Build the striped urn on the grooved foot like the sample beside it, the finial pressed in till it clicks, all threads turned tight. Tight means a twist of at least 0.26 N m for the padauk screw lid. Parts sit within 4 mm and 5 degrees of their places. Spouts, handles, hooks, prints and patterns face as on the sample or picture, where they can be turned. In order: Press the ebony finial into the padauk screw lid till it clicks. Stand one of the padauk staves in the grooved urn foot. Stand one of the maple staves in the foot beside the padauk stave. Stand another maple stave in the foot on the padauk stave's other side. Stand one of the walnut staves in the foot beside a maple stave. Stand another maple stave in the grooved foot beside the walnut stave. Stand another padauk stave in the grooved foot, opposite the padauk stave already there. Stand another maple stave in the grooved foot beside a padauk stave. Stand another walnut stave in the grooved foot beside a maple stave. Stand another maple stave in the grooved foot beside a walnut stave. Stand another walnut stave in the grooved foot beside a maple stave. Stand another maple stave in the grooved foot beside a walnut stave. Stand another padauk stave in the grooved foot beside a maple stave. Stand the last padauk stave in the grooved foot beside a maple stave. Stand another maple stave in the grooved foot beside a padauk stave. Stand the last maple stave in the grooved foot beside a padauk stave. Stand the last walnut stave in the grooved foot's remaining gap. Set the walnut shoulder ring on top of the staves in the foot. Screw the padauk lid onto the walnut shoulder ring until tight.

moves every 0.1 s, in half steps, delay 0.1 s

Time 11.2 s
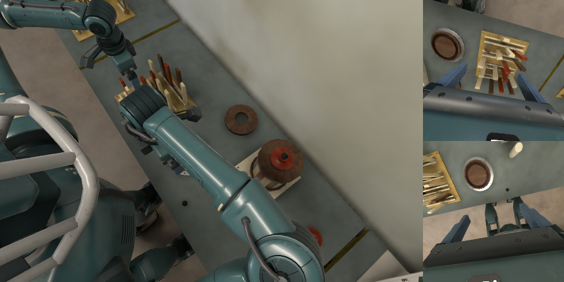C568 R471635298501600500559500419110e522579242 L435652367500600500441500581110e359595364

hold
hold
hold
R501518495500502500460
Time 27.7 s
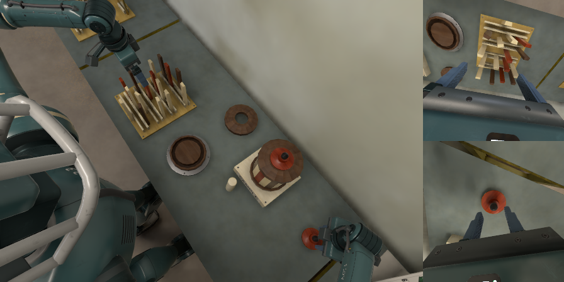C568 R590699247500600500464500407047e541615198 L440651373512599509443499582110e358596364

L546484570528510469500e489514497
L548476576534512468500e489516497
L549466582539514468500e487520498
L548456585543518467500e488526500
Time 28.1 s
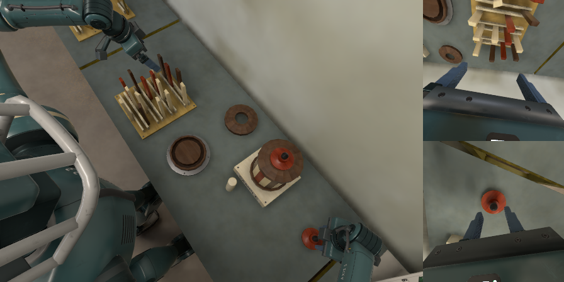C568 R590699247500600500464500407047e541615198 L450648389535590527449494586110e356599363

L547448583551520468500e488530500
L548438581556524469500e491528501
L547430575561528470500e494530501
L542424563566530474500
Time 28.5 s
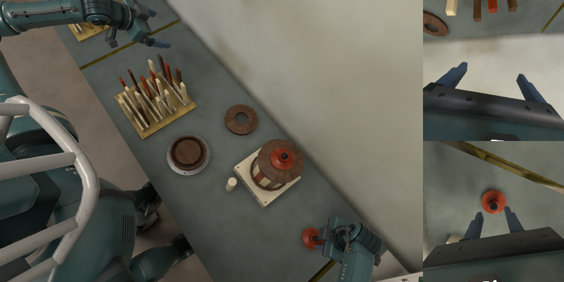C568 R590699247500600500464500407047e541615198 L460637407559565548459473587110e354605363

L540420548570532477500
L540424528573534482500e500532504
L538428510578536486500e504536507
L538436489583538490500e505532509
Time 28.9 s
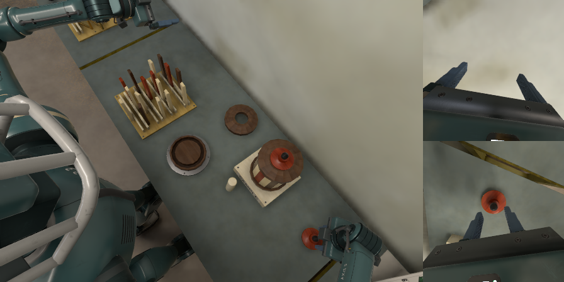C568 R590699247500600500464500407047e541615198 L469621417580526554472436572110e354611364

L537452469584542496500
L538470447584544501500
L538490431586546504500
L534512419588550508500e519530512
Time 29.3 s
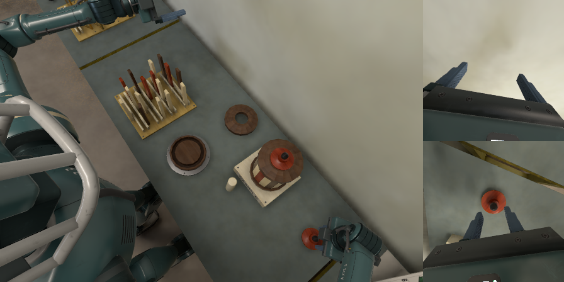C568 R590699247500600500464500407047e541615198 L477610410595494531486405526110e355617365

L527536412589552512500e522522513
L521558411588552515500e525518515
L513576416585552517500e527518514
L503588426584552520500e526516512
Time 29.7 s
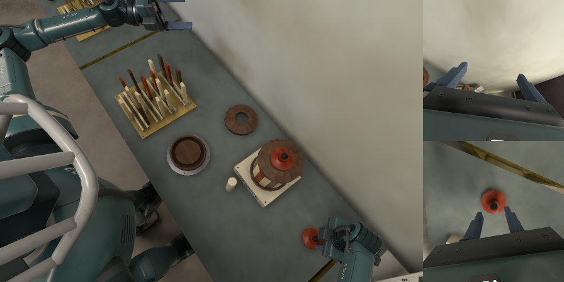C568 R590699247500600500464500407047e541615198 L484618392599496488492407464110e360623368

L493598441583552523500e532514514
L487602459581552522500e534510515
L482600478576550522500e534502515
L475596494574548526500
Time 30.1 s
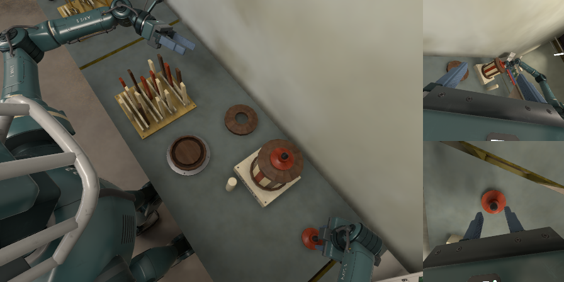C568 R590699247500600500464500407047e541615198 L483638379586529458480443420110e367626371

L468586510569546526500
L465578523563544528500e532496511
L463564536559540528500e532490511
L460552542555538530500e532486511
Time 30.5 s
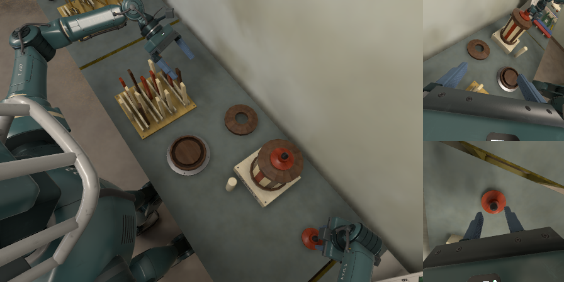C568 R590699247500600500464500407047e541615198 L477657380561567457456483412110e374626374

L459542548549536531500e531488509
L459528552542532531500e527490507
L461518551536526530500e525488506
L463510548533522527500e519484505
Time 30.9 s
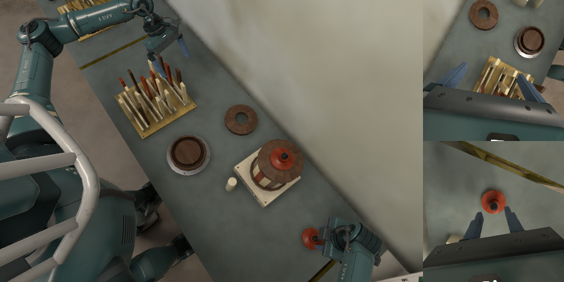C568 R590699247500600500464500407047e541615198 L468666391532591473434501425110e380623375

L466504544529520525500
L470498539523516523500
L474494534519512521500
L480494528515510517500
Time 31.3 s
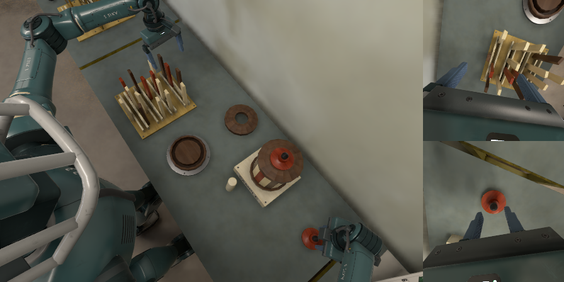C568 R590699247500600500464500407047e541615198 L460667401511599491423503436110e384620376

L485494521512508512500
L489496513508504509500
L494498506
hold
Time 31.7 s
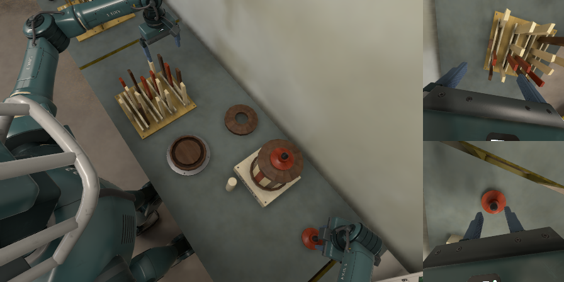C568 R590699247500600500464500407047e541615198 L456666405501600500419500441110e387619377

hold
hold
L500518500500502500460
L500538500500502500460
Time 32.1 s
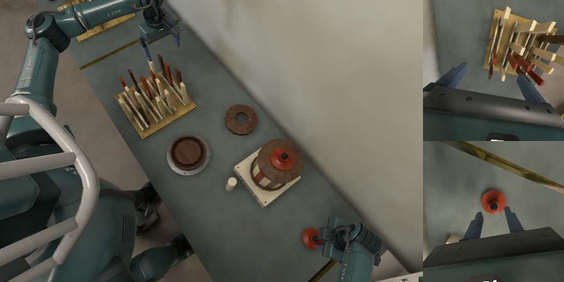C568 R590699247500600500464500407047e541615198 L456666406500600500419500441110e387619377

L502546499500500500460
L502542499502500499460
L500526500502500499460
L500508500500500500460
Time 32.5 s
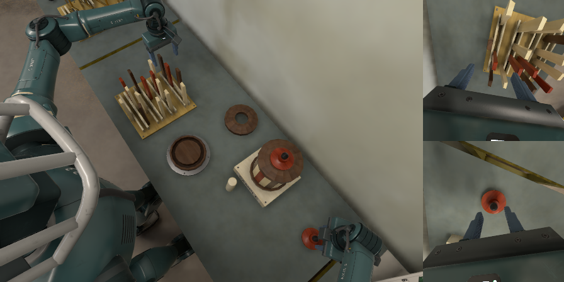C568 R590699247500600500464500407047e541615198 L456675406500600501419501442077e386622377

L500500500500500500460
L500498500500500500463
hold
hold
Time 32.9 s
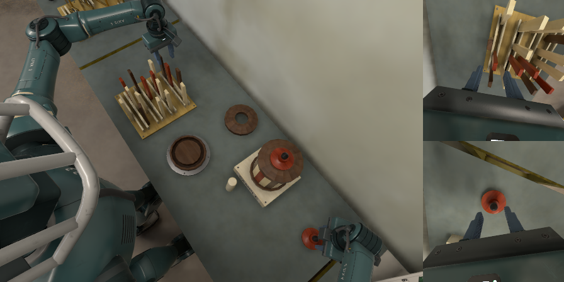C568 R590699247500600500464500407047e541615198 L456675406500600501419501442041e386622377

hold
hold
L501512497
L500526496501502502500
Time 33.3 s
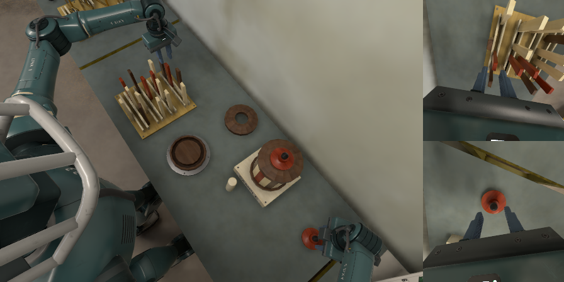C568 R590699247500600500464500407047e541615198 L456675406500600501419501442026e386622377

L500534496
L502534499
L500532500
L500524500500500500474
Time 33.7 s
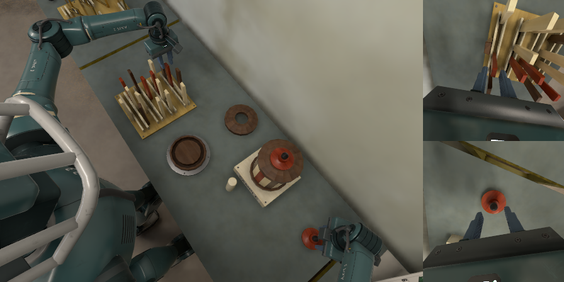C568 R590699247500600500464500407047e541615198 L456683405499600501418500442026e386624376

L500514500
L500506500
L500502500
hold
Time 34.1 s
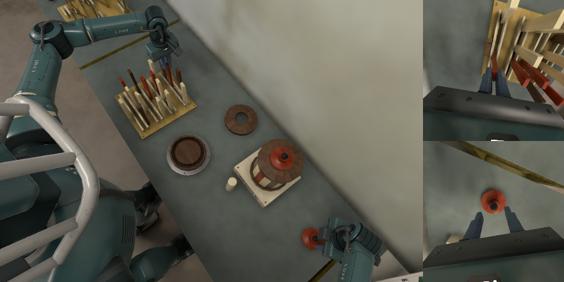C568 R590699247500600500464500407047e541615198 L456685405499600501418500442010e386625376

hold
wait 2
L500482500
L501464497
L503450489500494500500
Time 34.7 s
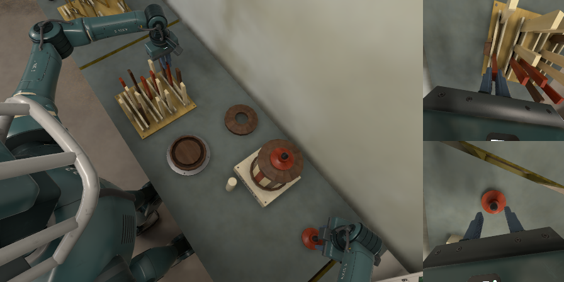C568 R590699247500600500464500407047e541615198 L456683405500600501418500442009e386625376

L507450477500488500500
L519468449500476500500
L528490423498464501500e508490502
L534500408498456501500e515494502
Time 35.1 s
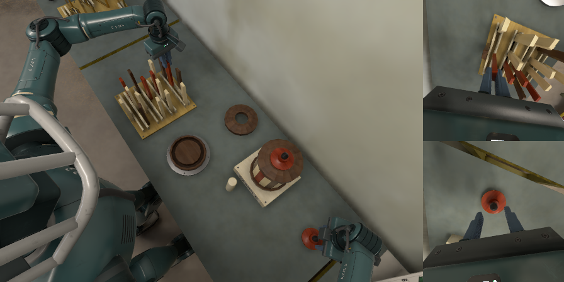C568 R590699247500600500464500407047e541615198 L459675396500600501427500432009e386622376

L535500402500452500500e520504502
L536500400501452502500
L535500402498452501500
L537500401498452501500
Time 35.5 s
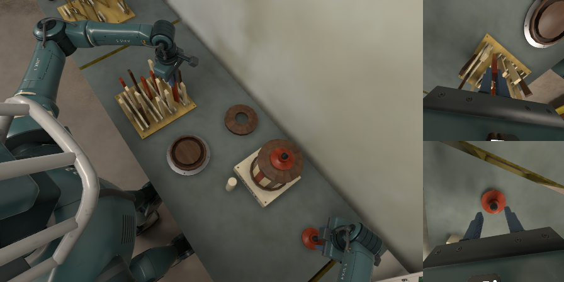C568 R590699247500600500464500407047e541615198 L467675375499600502455501411009e391622377

L535500402500452500500
L532500402500452500500
L530500398500450500500
L526502399500450500500
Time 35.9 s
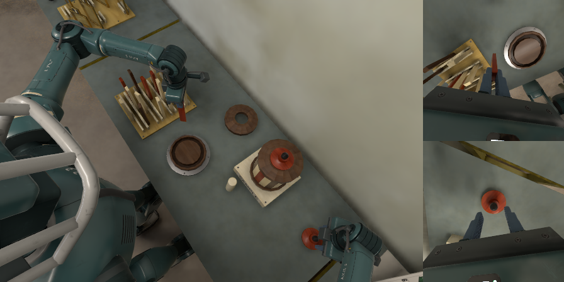C568 R590699247500600500464500407047e541615198 L474675353499600501489501401009e401624377

L519502395500452500500e564502490
L513500397498452501500
L511500398498452501500
L510502399500452500500
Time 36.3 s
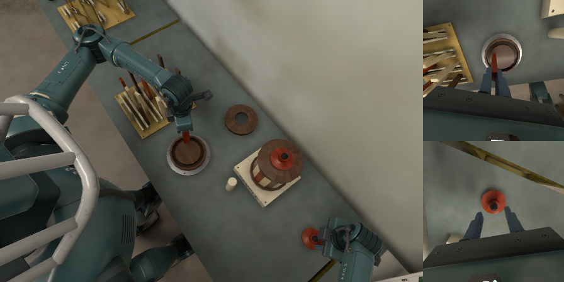C568 R590699247500600500464500407047e541615198 L478675330499600501526501403009e416625375

L512502402500452500500
L520504428500462500500
L528506458500472500500
L532508488500484500500
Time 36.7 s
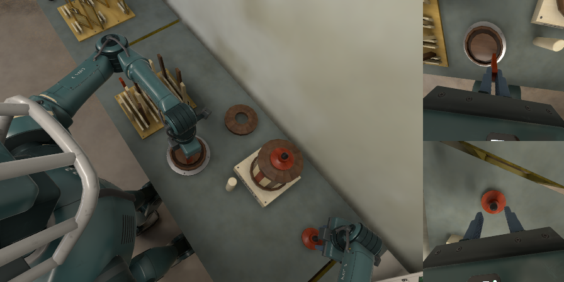C568 R590699247500600500464500407047e541615198 L482675312500600501554501416009e431628369

L528508509500494500500
L516504511
hold
L501500502
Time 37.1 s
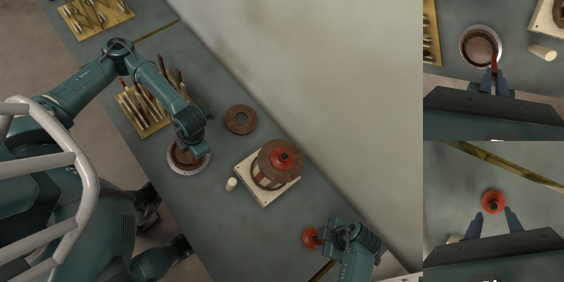C568 R590699247500600500464500407047e541615198 L487677312499600501558501419009e435628367

hold
hold
L503506501
L504514500501500497500
L502520499
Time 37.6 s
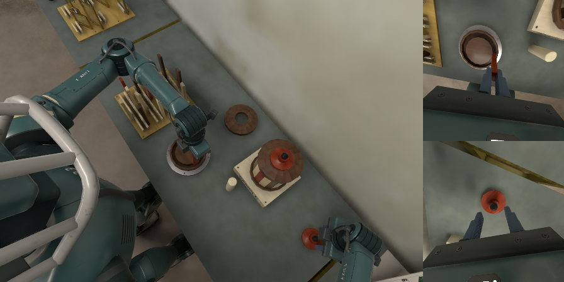C568 R590699247500600500464500407047e541615198 L487678312500600501558501419009e435629367

L500520500
L500518500
L500516500
L500510500
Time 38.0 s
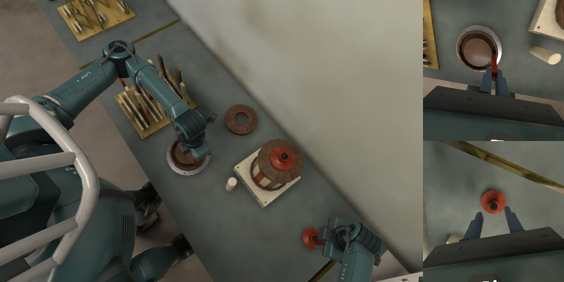C568 R590699247500600500464500407047e541615198 L487682312501600501558500419009e434631366

hold
hold
L500500500500500500517
hold
hold
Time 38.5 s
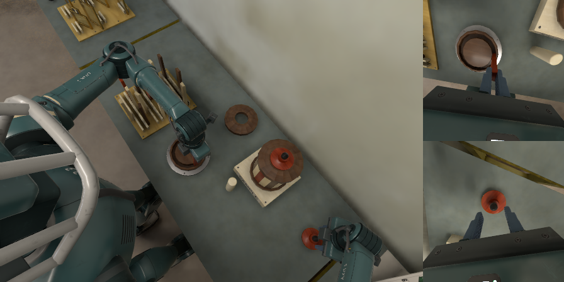C568 R590699247500600500464500407047e541615198 L487683312501600501558500419012e434631366

hold
hold
hold
L500492500
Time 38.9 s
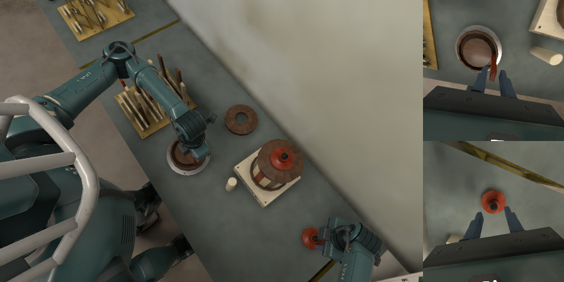C568 R590699247500600500464500407047e541615198 L487683312501600501558500419026e434631366

L500474500
L493458504500496500500
L481448511500488500500
L460454526500476500500
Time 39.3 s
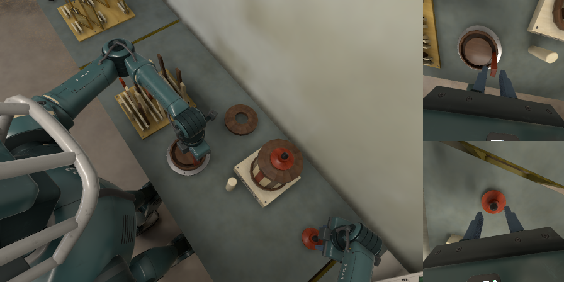C568 R590699247500600500464500407047e541615198 L487678313501600501559500419026e434629367

L437472542500462500500
L419490555498450501500
L414502558498446501500
L416506559501446502500
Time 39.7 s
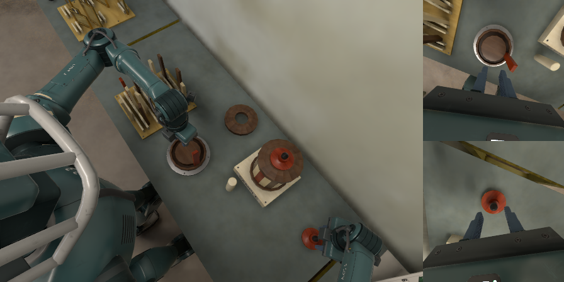C568 R590699247500600500464500407047e541615198 L474671322501600500579499438026e420626374

L416506559501446502500
L416508559499446503500
L415508560498446501500
L415506560500444500500
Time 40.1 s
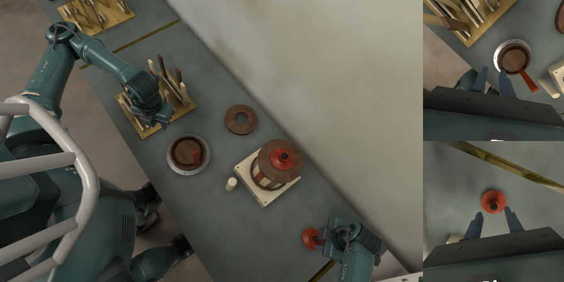C568 R590699247500600500464500407047e541615198 L456672335500600500597500475026e393625377

L415506560501444502500
L416506559501446502500
L416506559500446500500
L420508557498448501500
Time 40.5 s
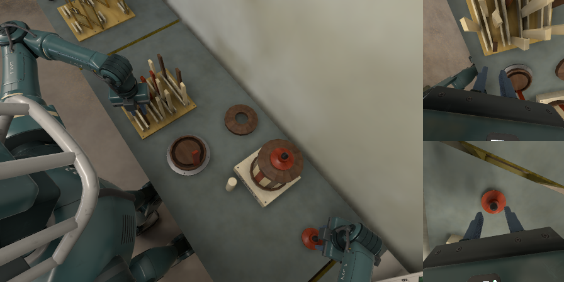C568 R590699247500600500464500407047e541615198 L437674348500600500599500517026e364620370

L425508554500450500500
L440510543501460502500e436482452
L458512532501472502500e462492467
L478510518500484500500e483496482
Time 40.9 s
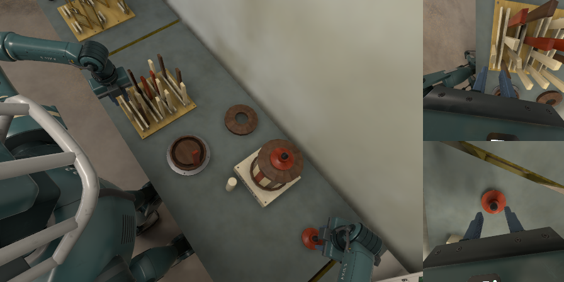C568 R590699247500600500464500407047e541615198 L421676360500600500586500551026e345614358

L491504508
hold
L500500500
hold
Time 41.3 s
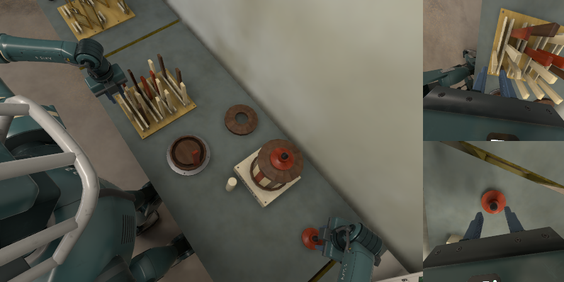C568 R590699247500600500464500407047e541615198 L418677362500600500582500557026e343613355

L500504500
L500514500
L501522502501500502500
L501528502
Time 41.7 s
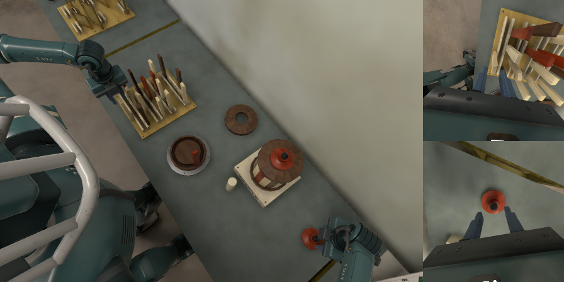C568 R590699247500600500464500407047e541615198 L418679362500600500582500557026e343613355

L501528502
L501524502
L501516502502500499474
L500508500
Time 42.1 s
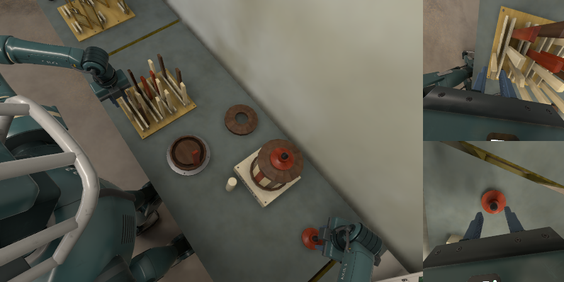C568 R590699247500600500464500407047e541615198 L418684363499600501582500557026e344614357

hold
hold
hold
L500500500
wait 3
L500484500
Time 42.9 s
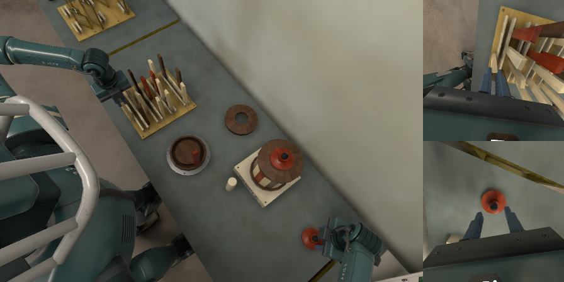C568 R590699247500600500464500407047e541615198 L418685363500600501582500557009e344614357

L502464499
L506452494500506500500
L515452486500516500500
L534470468499536503500
